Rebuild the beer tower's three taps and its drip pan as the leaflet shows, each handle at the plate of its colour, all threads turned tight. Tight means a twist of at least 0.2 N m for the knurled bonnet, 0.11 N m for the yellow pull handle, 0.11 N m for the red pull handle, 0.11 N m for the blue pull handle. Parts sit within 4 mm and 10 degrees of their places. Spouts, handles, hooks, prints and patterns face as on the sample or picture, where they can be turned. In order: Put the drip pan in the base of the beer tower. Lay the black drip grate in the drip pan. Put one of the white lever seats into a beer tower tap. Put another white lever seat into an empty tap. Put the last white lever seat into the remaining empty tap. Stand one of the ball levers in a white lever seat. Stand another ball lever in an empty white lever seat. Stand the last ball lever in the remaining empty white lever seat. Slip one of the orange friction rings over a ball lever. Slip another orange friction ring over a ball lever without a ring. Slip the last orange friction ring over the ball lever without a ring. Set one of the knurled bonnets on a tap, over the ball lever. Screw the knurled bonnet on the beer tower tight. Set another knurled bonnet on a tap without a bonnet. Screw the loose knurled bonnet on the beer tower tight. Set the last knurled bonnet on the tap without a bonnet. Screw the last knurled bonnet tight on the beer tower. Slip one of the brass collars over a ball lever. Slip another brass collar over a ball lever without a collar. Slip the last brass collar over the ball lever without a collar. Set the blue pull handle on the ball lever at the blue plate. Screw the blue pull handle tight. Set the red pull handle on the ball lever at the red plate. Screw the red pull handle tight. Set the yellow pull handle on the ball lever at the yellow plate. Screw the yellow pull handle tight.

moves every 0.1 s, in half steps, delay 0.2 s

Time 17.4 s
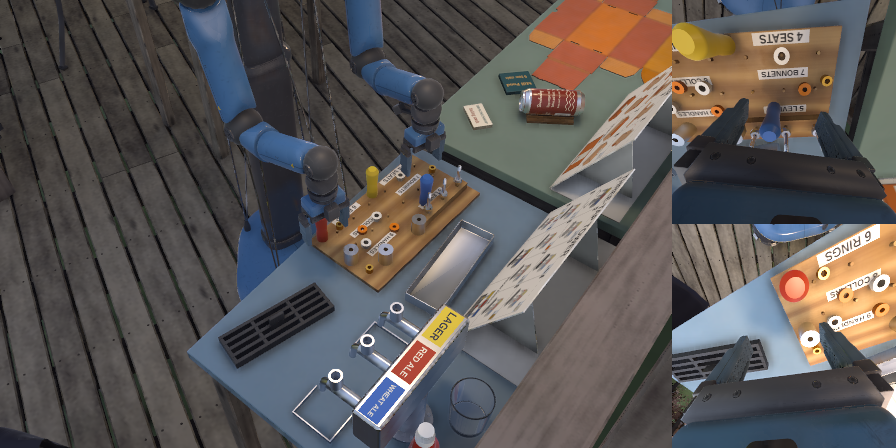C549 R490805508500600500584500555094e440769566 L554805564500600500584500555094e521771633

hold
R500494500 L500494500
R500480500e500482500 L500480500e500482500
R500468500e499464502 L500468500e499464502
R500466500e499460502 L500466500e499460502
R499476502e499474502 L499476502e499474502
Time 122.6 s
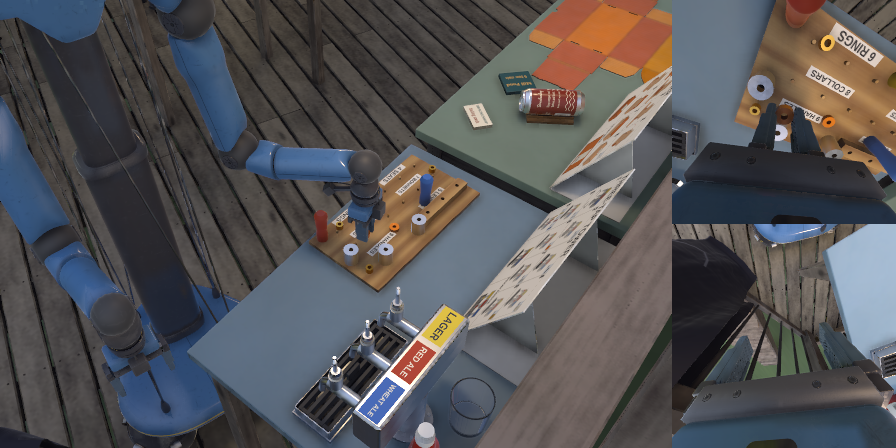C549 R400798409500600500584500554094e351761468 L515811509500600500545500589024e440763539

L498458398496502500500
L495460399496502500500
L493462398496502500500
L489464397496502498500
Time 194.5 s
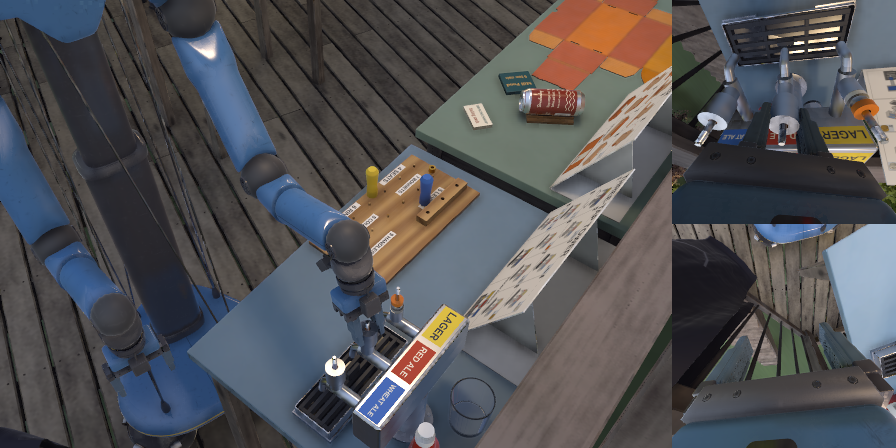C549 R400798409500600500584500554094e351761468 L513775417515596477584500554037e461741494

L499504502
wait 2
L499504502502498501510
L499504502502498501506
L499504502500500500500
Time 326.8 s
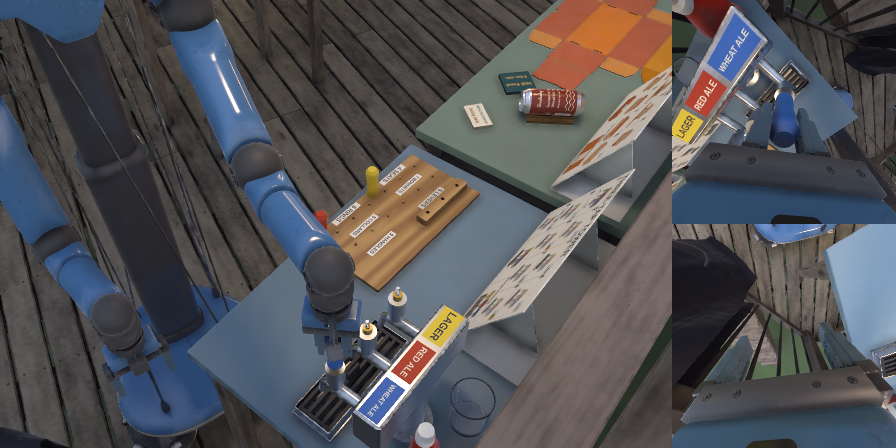C549 R400798409500600500584500554094e351761468 L497756399500600500401500513033e463712470

L500498500500544500500
L500498500500582500500
L499498502500598500500
L499500502500602500500
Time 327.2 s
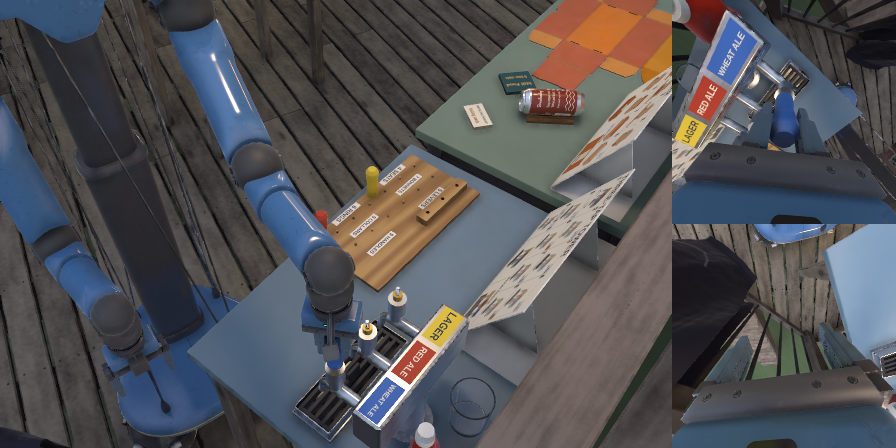C549 R400798409500600500584500554094e351761468 L497756399500600500402500520033e463712470

L499500502500602500500
L499498502502602501500
L499498502502602501500
L499498502502594501500
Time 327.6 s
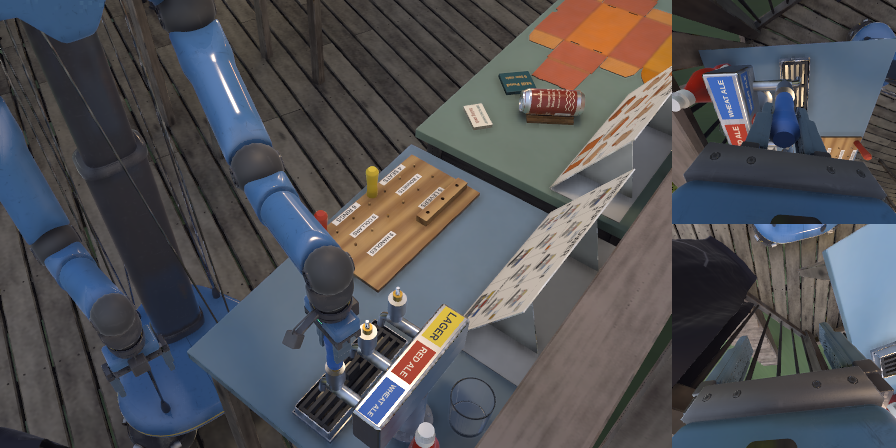C549 R400798409500600500584500554094e351761468 L497756399500600499449501586033e463712470

L499498502500560500500
hold
hold
hold
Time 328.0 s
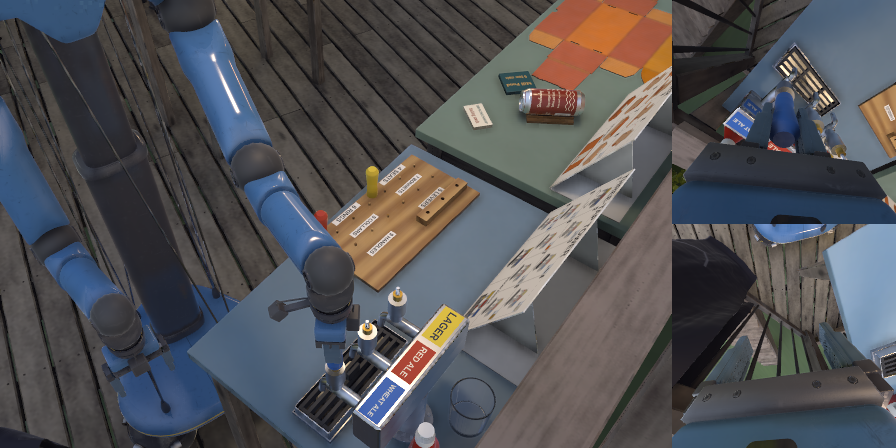C549 R400798409500600500584500554094e351761468 L497756398500600499510501599033e463712470

L501498503503522499500
L501498503503540499500
L501500503503528499500
hold
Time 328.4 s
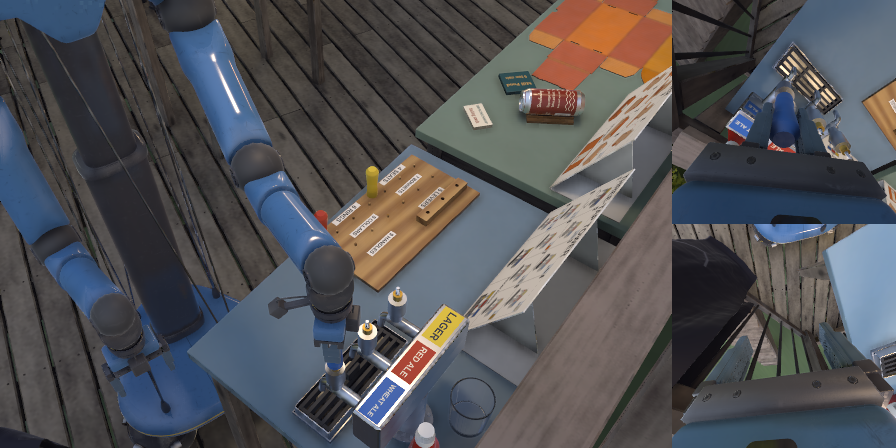C549 R400798409500600500584500554094e351761468 L497756398500600499518501598033e463712470

L501498503500502500500
hold
hold
L499498502501542498500
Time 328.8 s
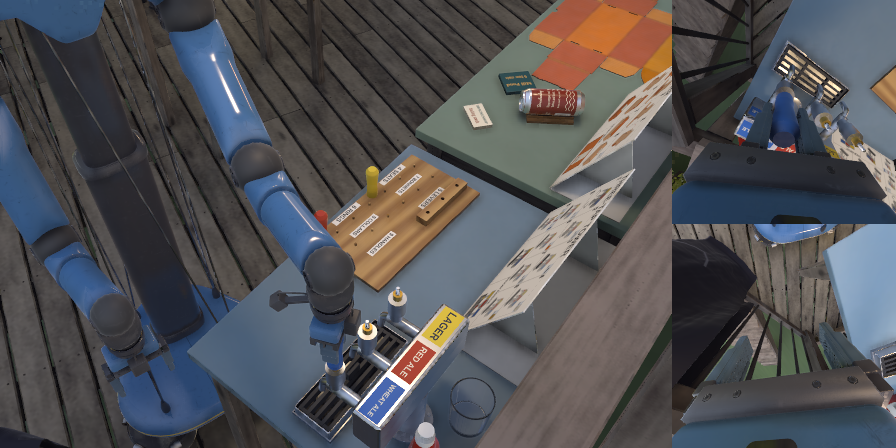C549 R400798409500600500584500554094e351761468 L497756398500600499531501595033e463712470

L499498502501586498500
L499498502503600499500
L501498503503600499500
L501498503501602498500
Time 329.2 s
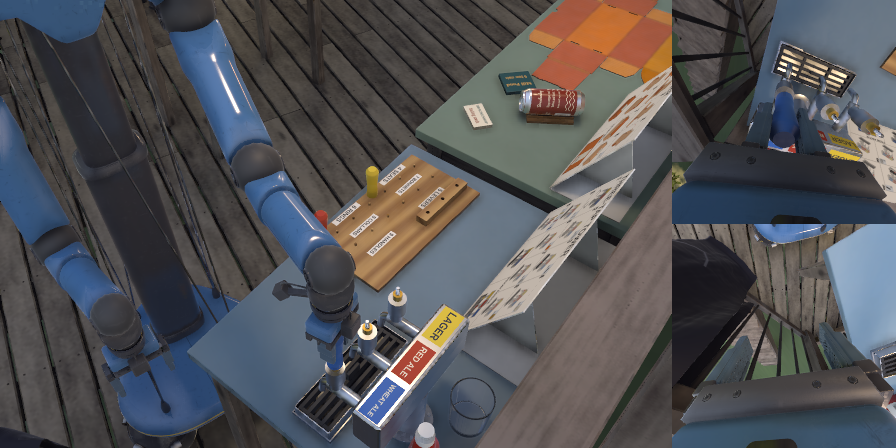C549 R400798409500600500584500554094e351761468 L497756398500600499559501581033e463712470

L501498503501602498500
L501498503501602498500
L501498503501596498500
L502498501501560498500
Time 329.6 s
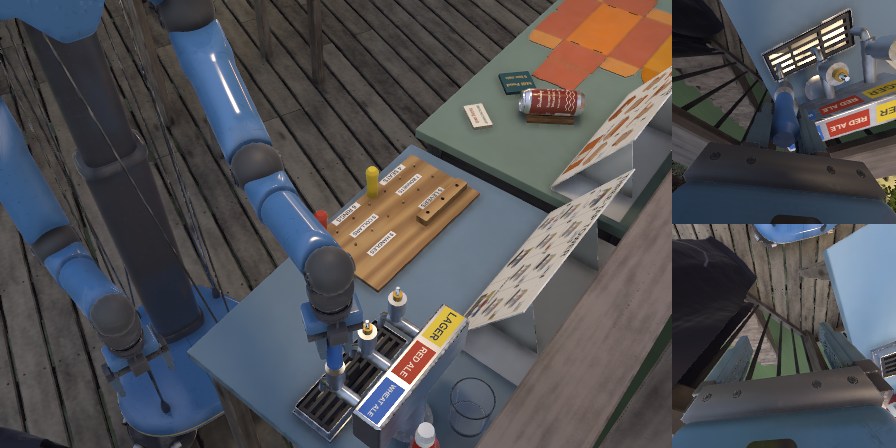C549 R400798409500600500584500554094e351761468 L497756398499600500596501526033e463712470

hold
L502498501499504497500
hold
hold
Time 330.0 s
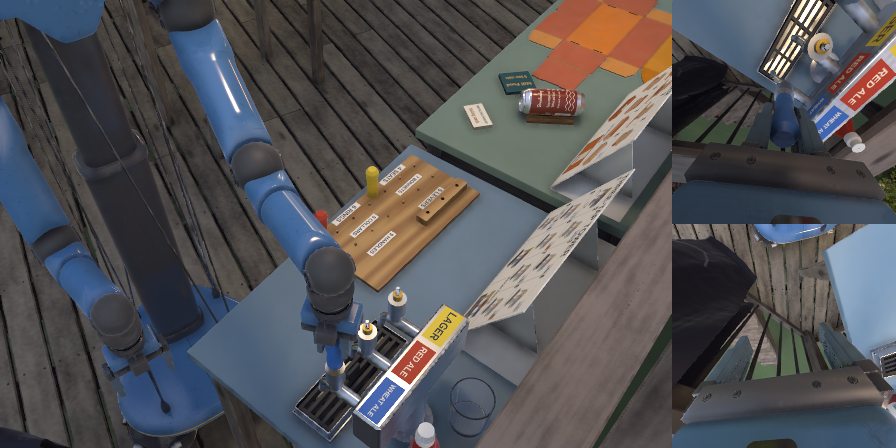C549 R400798409500600500584500554094e351761468 L497756399499600501596501472033e463711469

L503498499498520499500
L501498498498538499500
L501498498499528497500
hold
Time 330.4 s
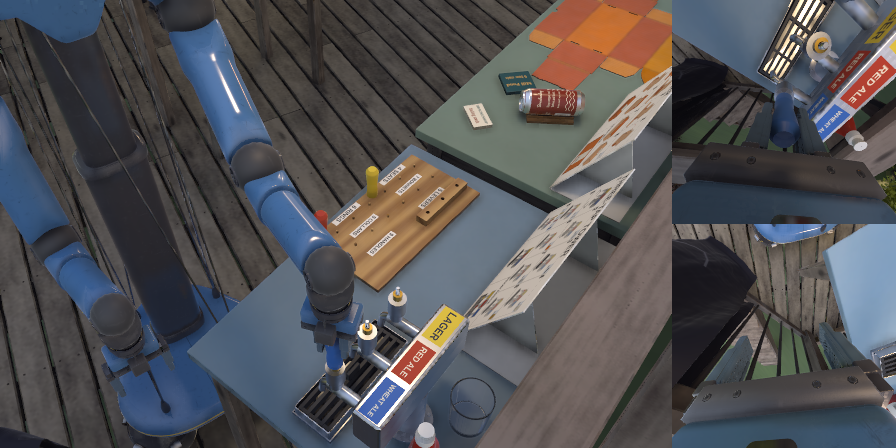C549 R400798409500600500584500554094e351761468 L497756399499600500594501465033e463711470

hold
L500498500498544499500
L502498501498586499500
L500498500498600499500
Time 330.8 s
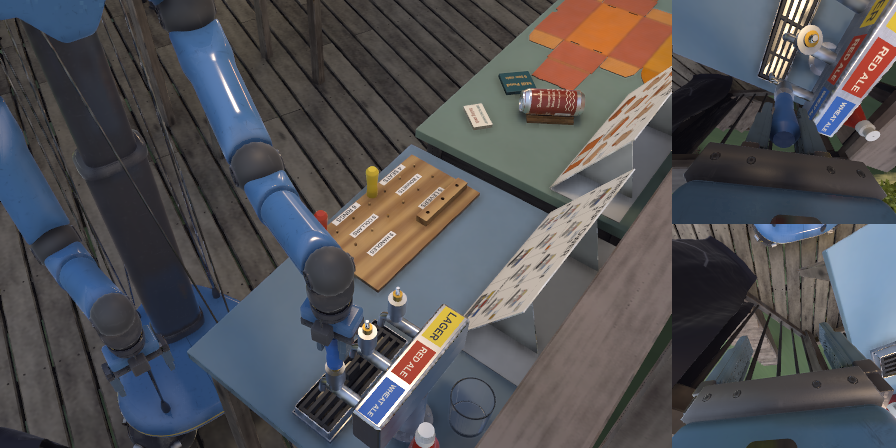C549 R400798409500600500584500554094e351761468 L497756399500600500589501454033e463711469

L500498500498602499500
L500498500500602500500
L500498500500602500500
L500498500500602500500
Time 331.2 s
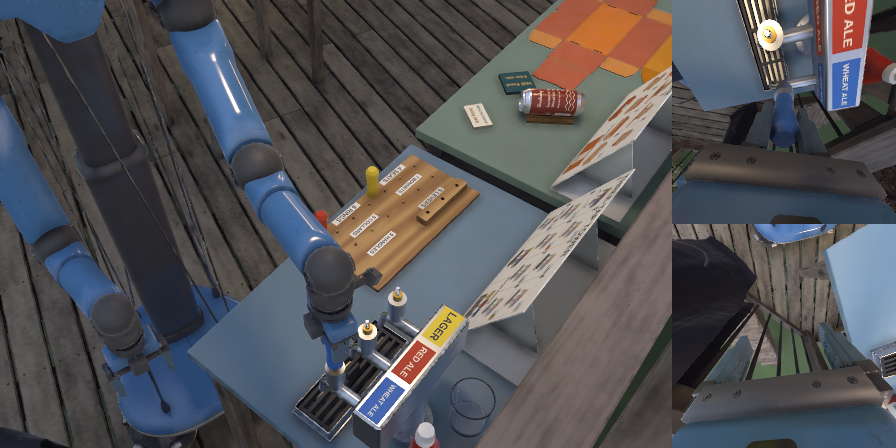C549 R400798409500600500584500554094e351761468 L497756399500600500537500407033e463712470

L500498500500596500500
L499498502500558500500
L499498502498520499500
hold
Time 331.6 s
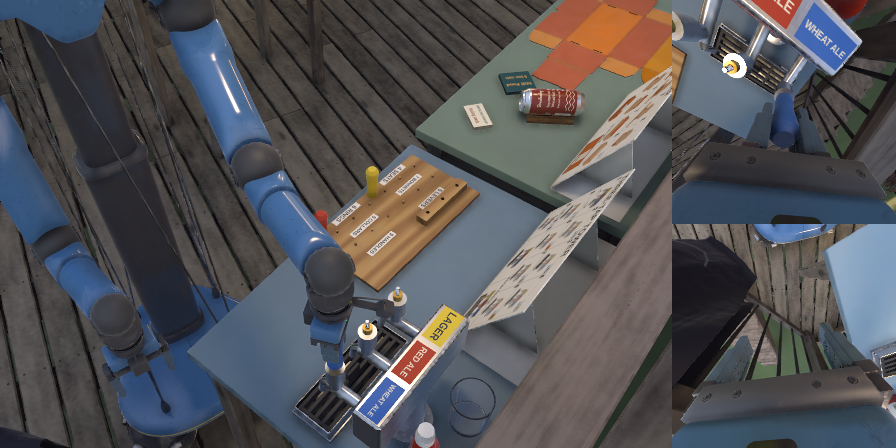C549 R400798409500600500584500554094e351761468 L497756399500600500463500407033e463711469

L499498502500500500500
L500498500500504500500
L500498500500522500500
L500498500500536500500
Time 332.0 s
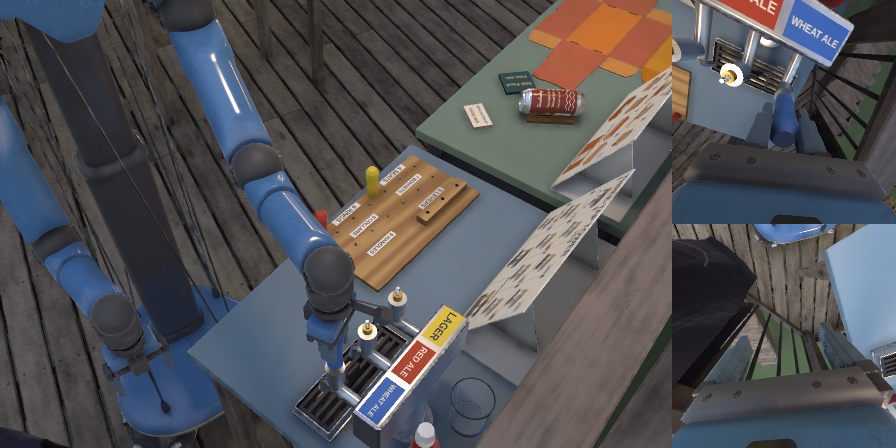C549 R400798409500600500584500554094e351761468 L497756399500600500455500411033e463712470

L499498502500526500500
L499498502500510500500
hold
hold
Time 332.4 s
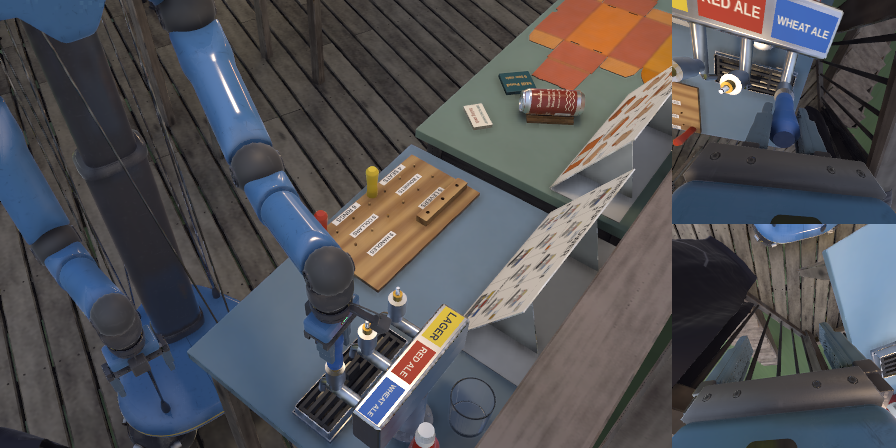C549 R400798409500600500584500554094e351761468 L497756399500600500440500420033e463712470

L499498502500500500510
L499498502500500500508
hold
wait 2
L500498500
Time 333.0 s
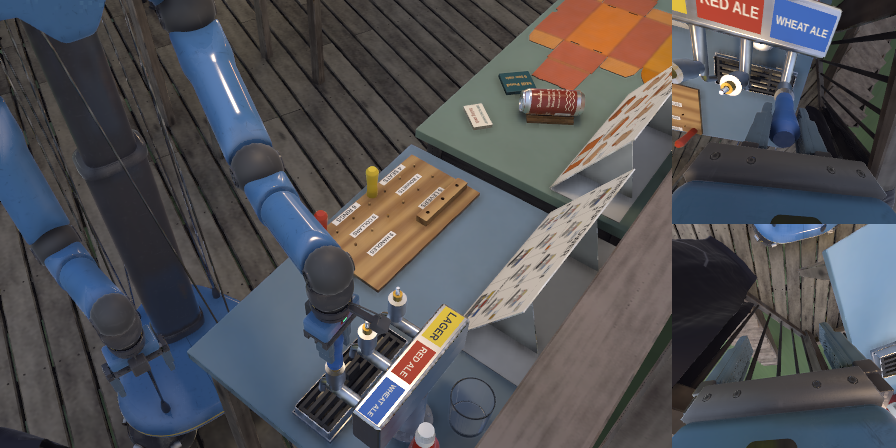C549 R400798409500600500584500554094e351761468 L497756399500600500439500421041e463712470

L500500500500474500500
L500500500500428500500
L500500500500396500500
L500498500500386500500
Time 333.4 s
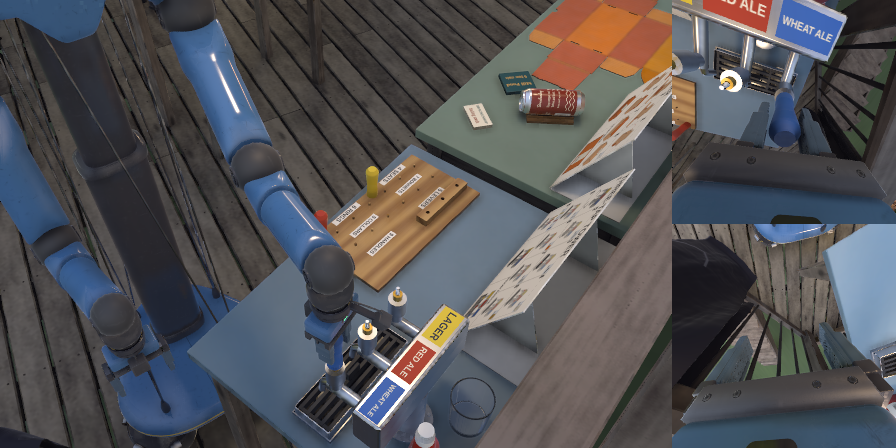C549 R400798409500600500584500554094e351761468 L497756399500600500452500412041e463712470

L499498502500386500500
L499500502500386500500
L497500501500384500500
L498500499500384500500
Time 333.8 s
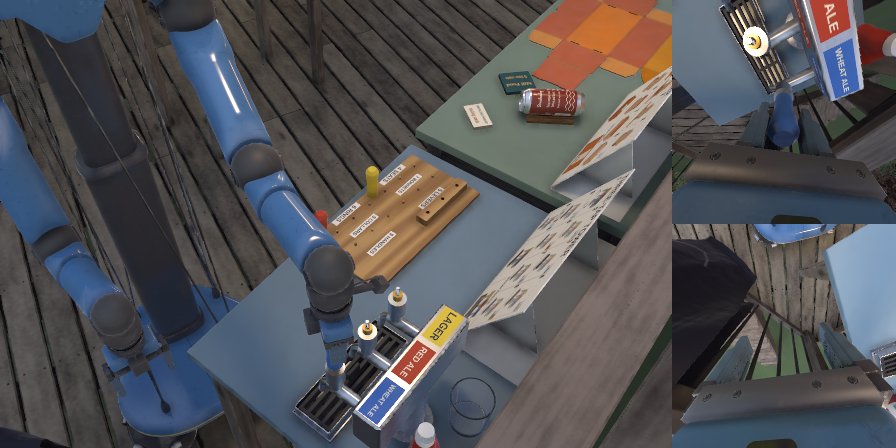C549 R400798409500600500584500554094e351761468 L497756399500600500534500406041e463712470

L500500500500386500500
L500498500500386500500
L500498500500386500500
L500498500500386500500
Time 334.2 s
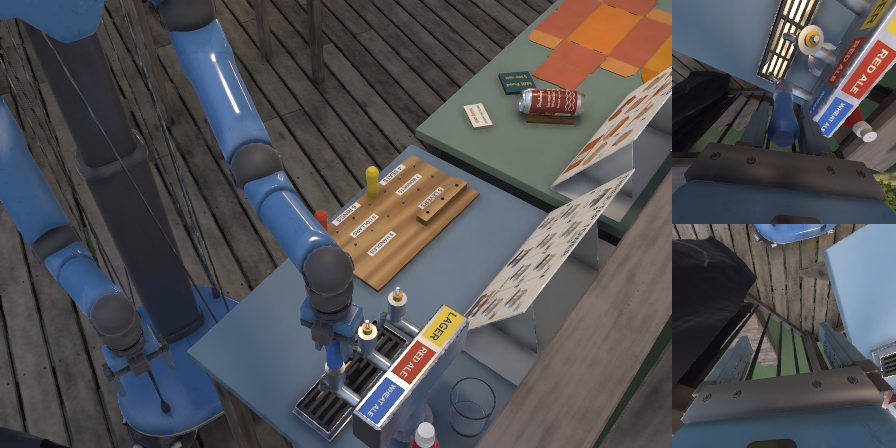C549 R400798409500600500584500554094e351761468 L497756399500600500594500466041e463712470

L499500502500384500500
L499500502500384500500
L499500502500386500500
L500498500500386500500
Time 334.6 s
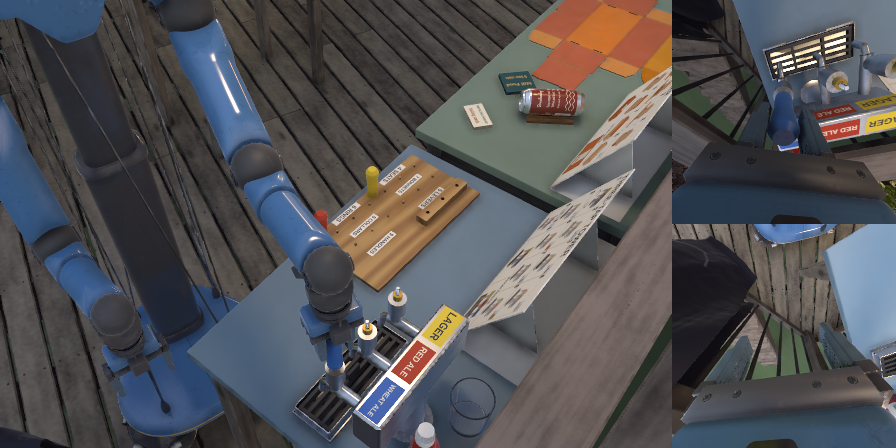C549 R400798409500600500584500554094e351761468 L497756399500600500586500551041e463712470

L500498500500384500500
L500500500500386500500
L500500500500386500500
L500498500500384500500
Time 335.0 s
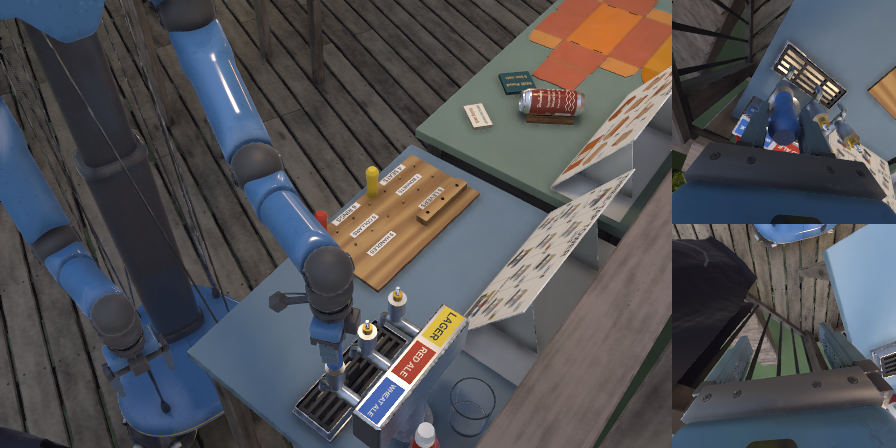C549 R400798409500600500584500554094e351761468 L497756399500600500517500599041e463711469

L499498502500384500500
L499500502500386500500
L500500500500386500500
L500500500501386498500
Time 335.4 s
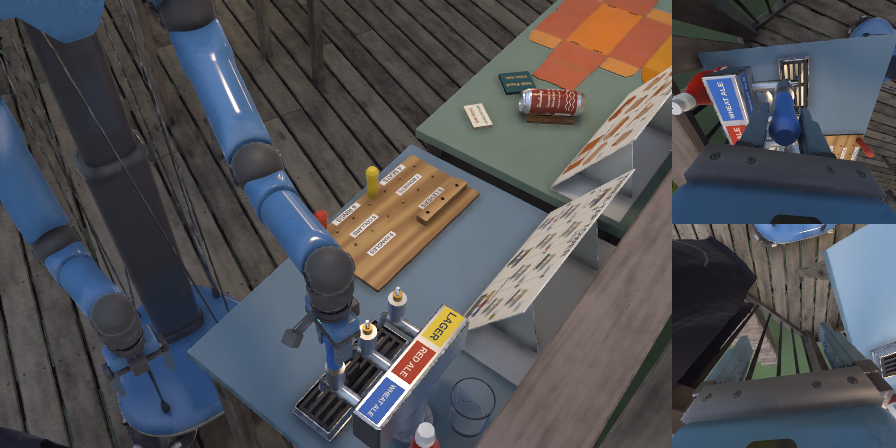C549 R400798409500600500584500554094e351761468 L497756399500600500435500576041e463711469

L500498500501412498460
L500498500498458499500
L499500502498488499500
L499500502
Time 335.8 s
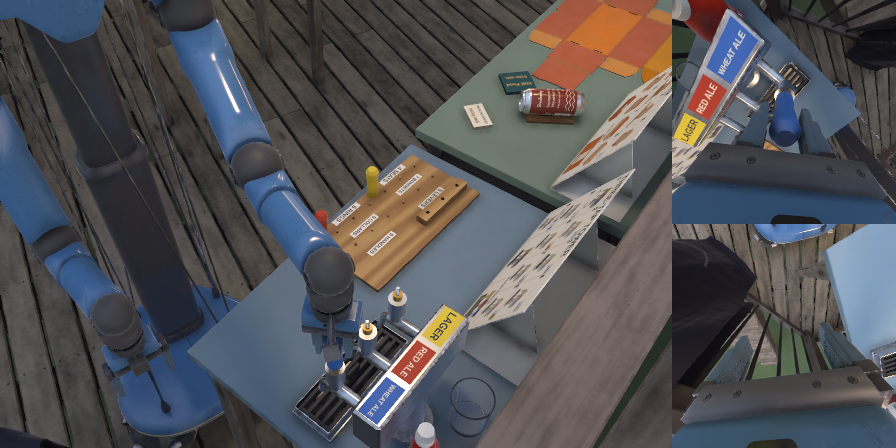C549 R400798409500600500584500554094e351761468 L497756399500600500401500515041e463711469

hold
hold
L500500500502524501500
L500500500502566501500
L499500502500592500500
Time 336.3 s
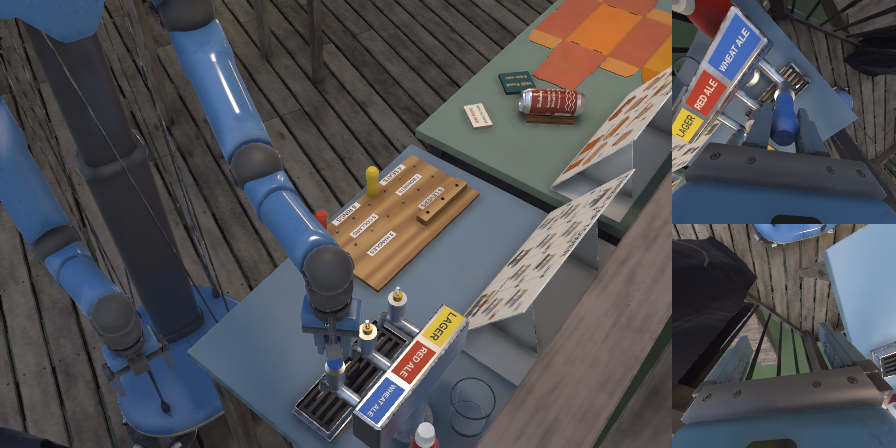C549 R400798409500600500584500554094e351761468 L497756399500600500401501513033e463712470

L499500502500600500500
L499500502502604501500
L500500500502608501500
L500500500499606502500
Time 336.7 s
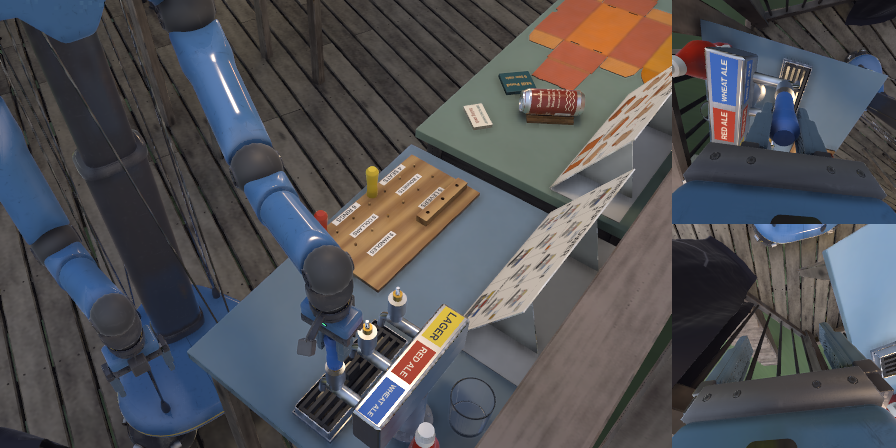C549 R400798409500600500584500554094e351761468 L497756399501600500425501566034e463712470

L500500500499606502500
L502500501500584500500
L500500500500544500500
hold
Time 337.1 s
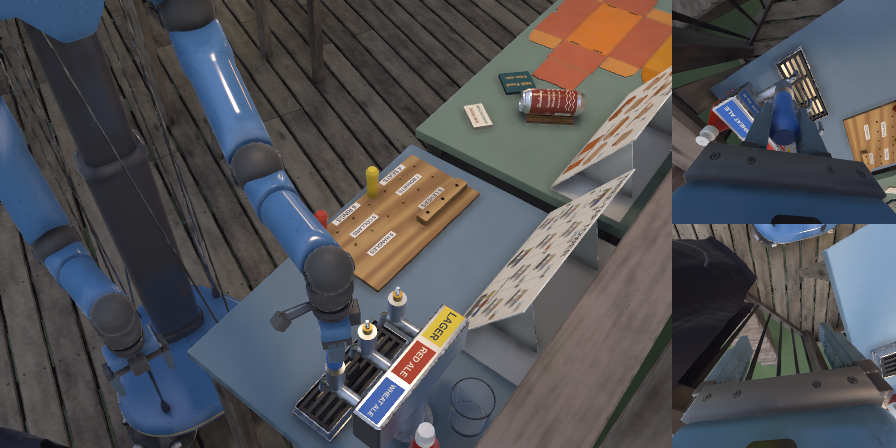C549 R400798409500600500584500554094e351761468 L497756399500600500482500598034e463712470

L502500501500506500500
hold
hold
hold
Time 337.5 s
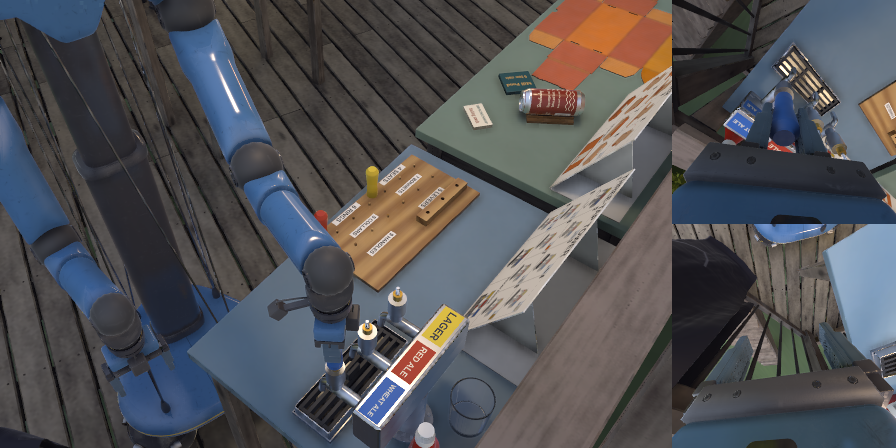C549 R400798409500600500584500554094e351761468 L497756399500600500510500600033e463711469

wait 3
L500500500500470500500
L500500500500440500512
L502500501500456500500
hold
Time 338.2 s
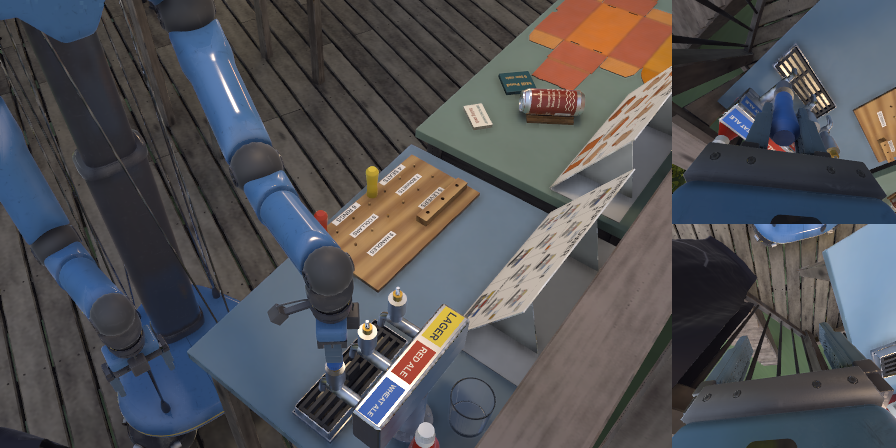C549 R400798409500600500584500554094e351761468 L497756399500600500493500600033e463711469

hold
hold
hold
L498496499
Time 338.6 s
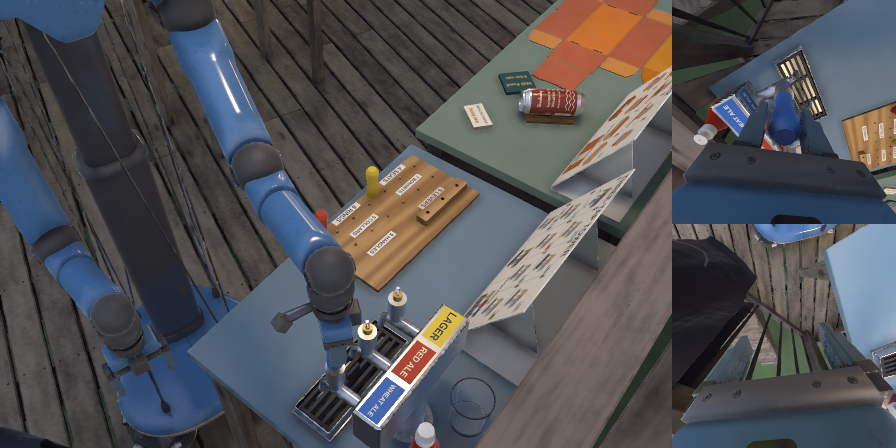C549 R400798409500600500584500554094e351761468 L497756399500600500481500598045e463711469

L498486499
L499474502
L499458502
L500446500
L504448500
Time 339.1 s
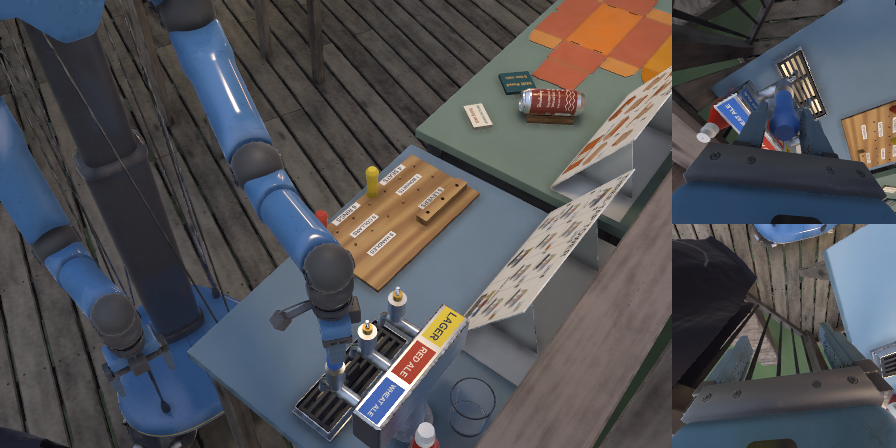C549 R400798409500600500584500554094e351761468 L497753399500600500481500598045e463711469

L514460504
L535474509500498500500
L560490514
L582502522
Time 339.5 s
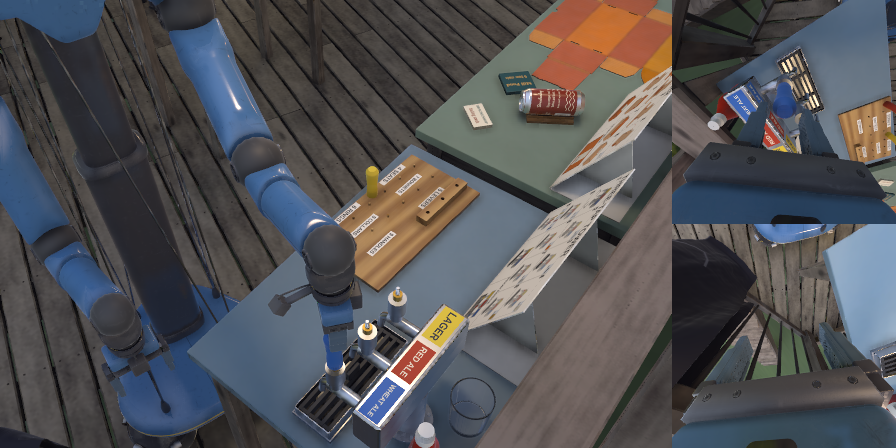C549 R400798409500600500584500554094e351761468 L498744399500600500481500598045e464706468

L596510530501500498500
L598520542499498497500
L588528553499498497500
L574538564502498496500
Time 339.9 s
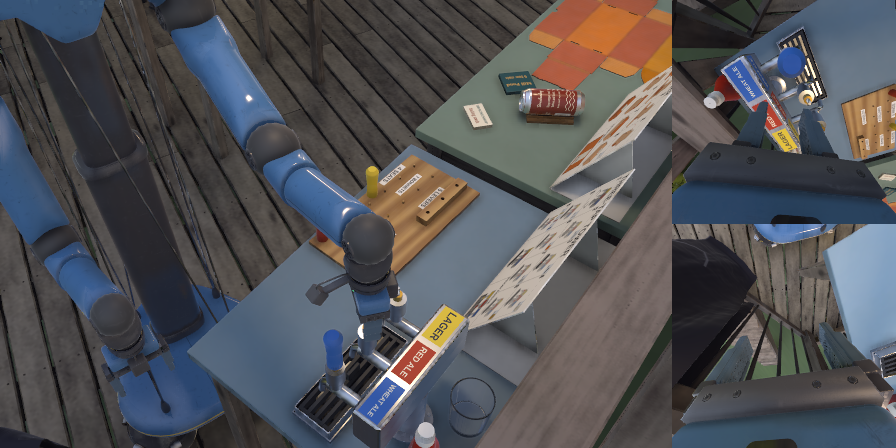C549 R400798409500600500584500554094e351761468 L515743403500600501480499598045e473699470

L559544573502498496500
L545552580500498496500
L532556585500496496500
L522556589
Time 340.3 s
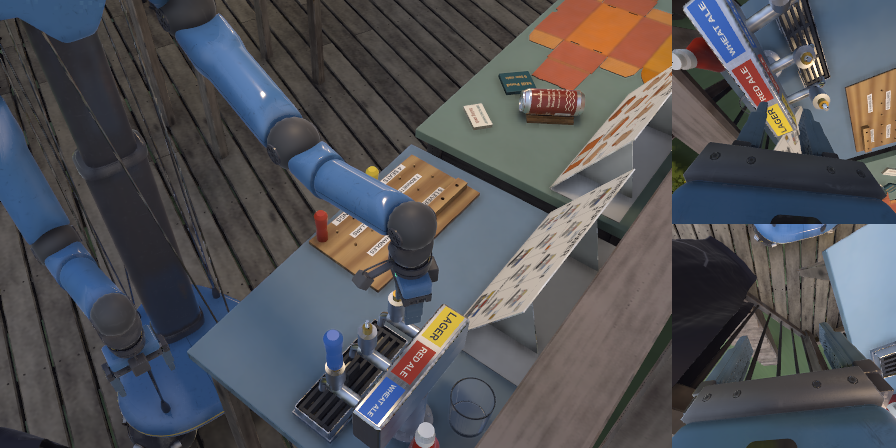C549 R400798409500600500584500554094e351761468 L532751417502600501478500598045e481705478

L513556589502498496500
L506558590502496496500
L498556591502496496500
L492554591502496496500
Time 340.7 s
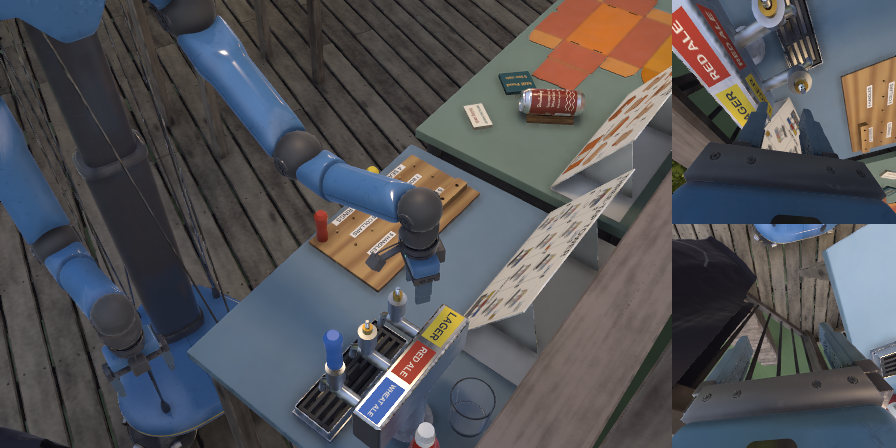C549 R400798409500600500584500554094e351761468 L538763436505600501476500597045e480725491

L488554591502496496500
L481552592502496496500
L474548591502498496500
L470546592502498496500
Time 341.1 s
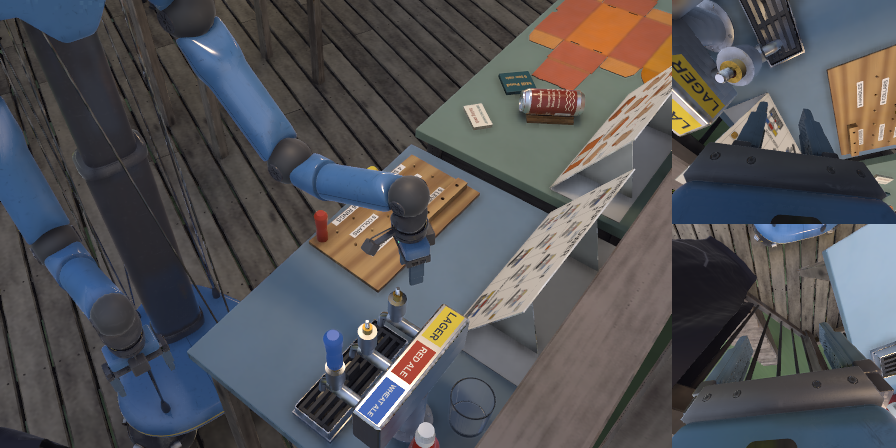C549 R400798409500600500584500554094e351761468 L536775456508600502473501596045e473741505

L464544589503496497500
L458540589
L452536588501498498500
L445534587501498498500
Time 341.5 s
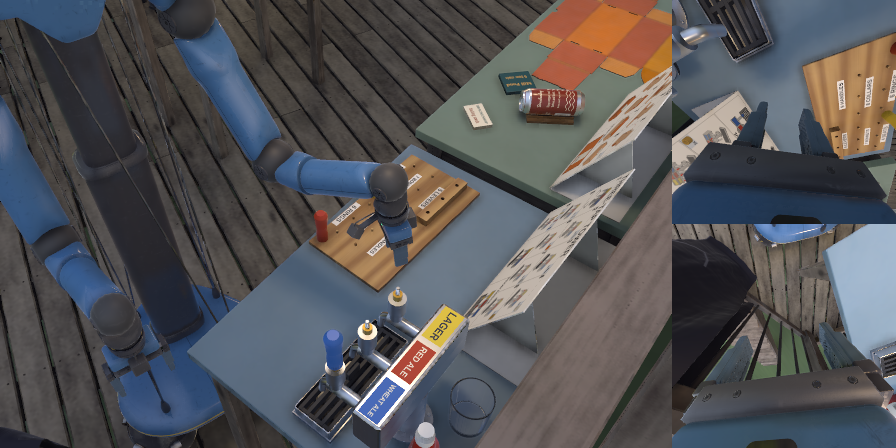C549 R400798409500600500584500554094e351761468 L531785474510599502472501596045e462754519

L443530584501498498500
L439526582501498498500
L434524580503498499500
L433520577503498499500
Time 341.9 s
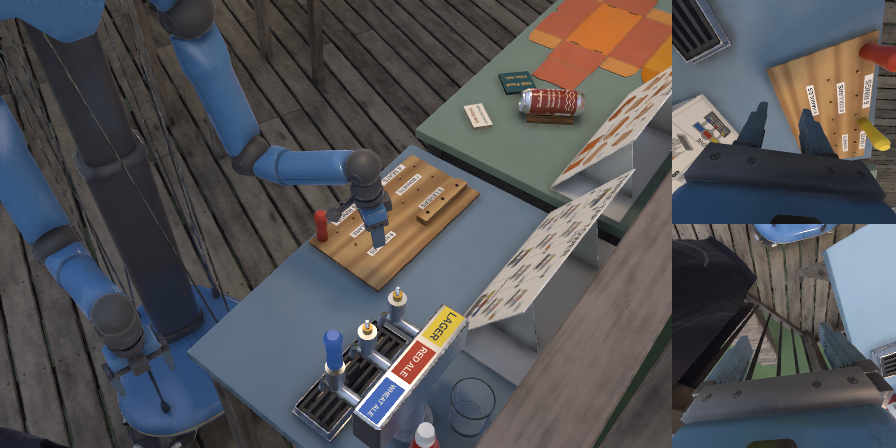C549 R400798409500600500584500554094e351761468 L520793493512599503470501595045e446762532

L435518572
L446514557
L463510538
L483506519
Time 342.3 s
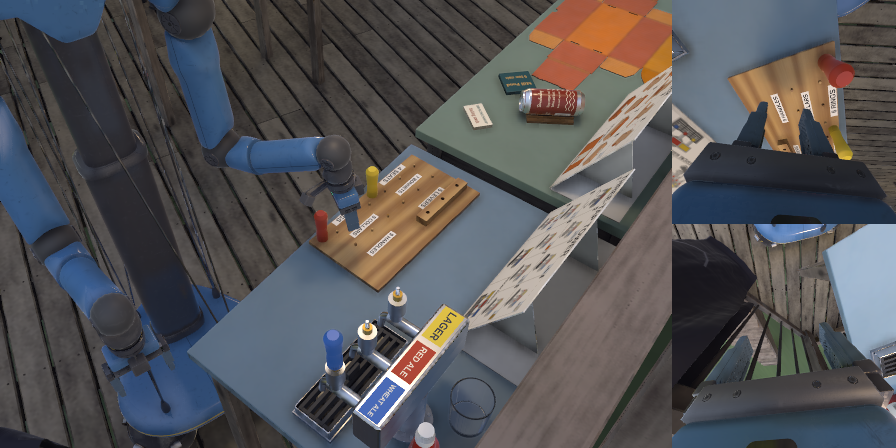C549 R400798409500600500584500554094e351761468 L504798513513599504469500595045e427764544

L496504505
L500500500
L500500500
B499499500
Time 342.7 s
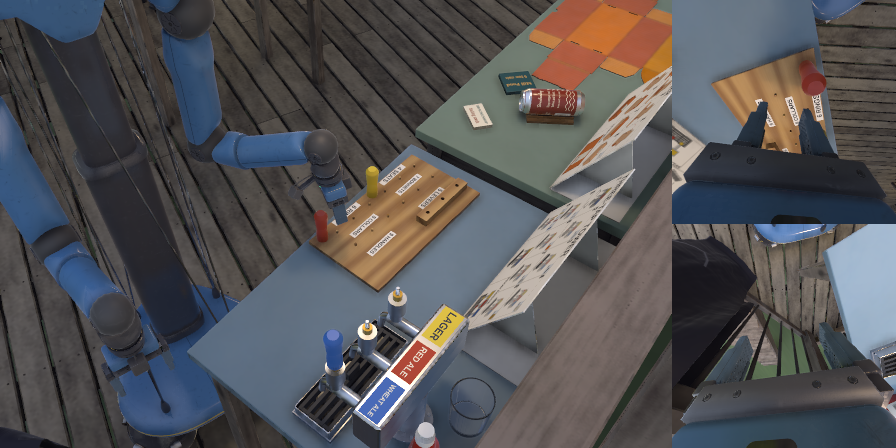C549 R400798409500600500584500554094e351761468 L498799518513599504469500595045e421764547

B492496500
B481491500
B473486500
B473486501
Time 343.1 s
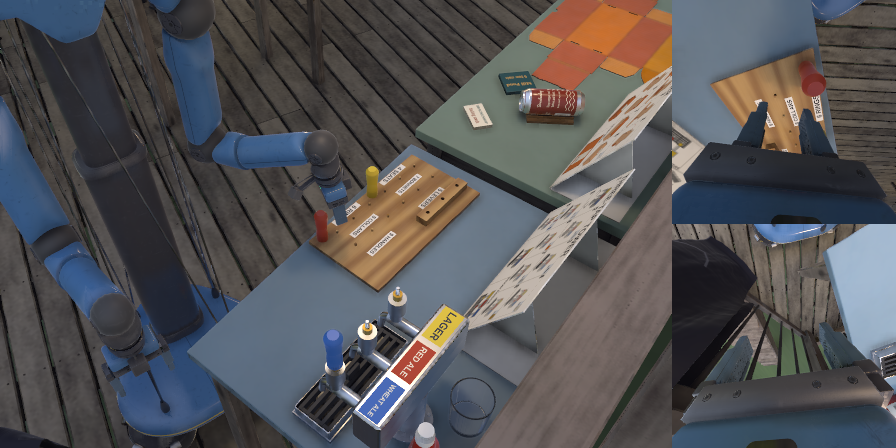C549 R400798409500600500584500554094e350761469 L498800518513599505469500595045e420764547

B482491501
hold
hold
hold
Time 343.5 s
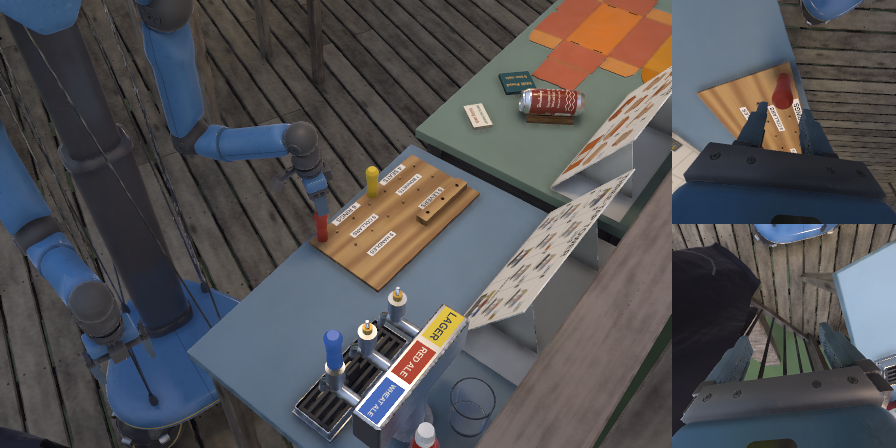C549 R388797416501600500584500554094e340761475 L486799526514599504468500595045e410764553

hold
hold
hold
hold
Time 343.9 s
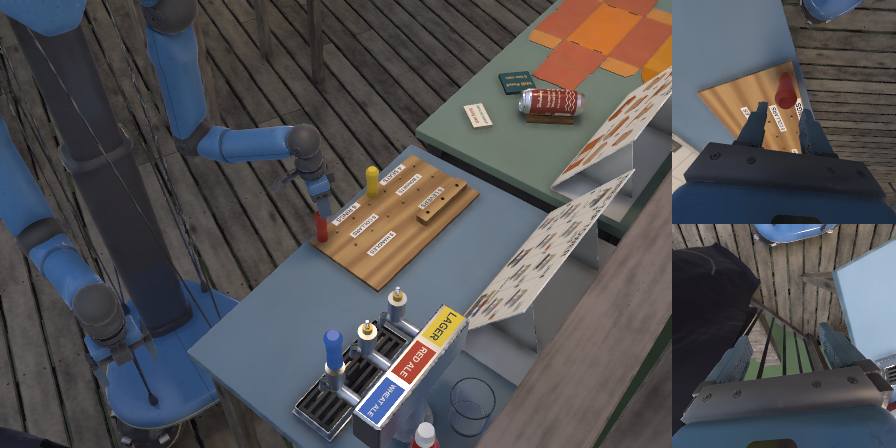C549 R391798414500600500584500554094e341761474 L489800524513599505468499595045e410764553

hold
hold
hold
L506514492495500515500
